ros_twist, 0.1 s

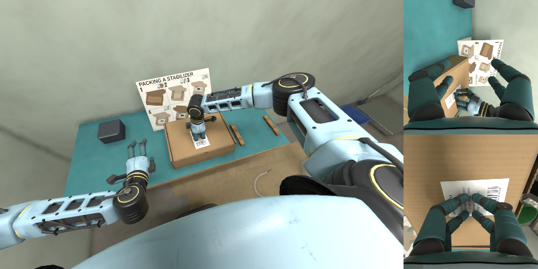R 486 -112 123, 2 0 -100, -100 0 -2, 4, tips 19 -11 131, 19 10 131, -19 10 131, -19 -11 131. L 398 128 252, 88 -2 -48, 48 -1 88, 69, tips 19 43 131, 19 -42 131, -19 -43 132, -19 42 131. Base. Head -18 57. Camera 118 -14 719, 52 -17 -84, -30 -95 1

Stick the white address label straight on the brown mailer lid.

right_twist: {linear: {x: -0.083, y: 0.009, z: -0.002}, angular: {x: 0.00, y: 0.00, z: 0.00}}
right_gripper: {position: 0.006}
right_thumb: {thumb_x: 0.000, thumb_y: 0.000, thumb_z: 0.000}
right_index: {index_x: 0.000, index_y: 0.000, index_z: 0.000}
right_middle: {middle_x: 0.000, middle_y: 0.000, middle_z: 0.000}
right_ring: {ring_x: 0.000, ring_y: 0.000, ring_z: 0.000}
left_twist: {linear: {x: 0.000, y: 0.000, z: 0.000}, angular: {x: 0.00, y: 0.00, z: 0.00}}
left_gripper: {position: 0.069}
left_thumb: {thumb_x: 0.000, thumb_y: 0.000, thumb_z: 0.000}
left_index: {index_x: 0.000, index_y: 0.000, index_z: 0.000}
left_middle: {middle_x: 0.000, middle_y: 0.000, middle_z: 0.000}
left_ring: {ring_x: 0.000, ring_y: 0.000, ring_z: 0.000}
cmd_vel: {linear: {x: 0.000, y: 0.000}, angular: {z: 0.00}}
head: {pan: 0.00, tilt: 0.00}
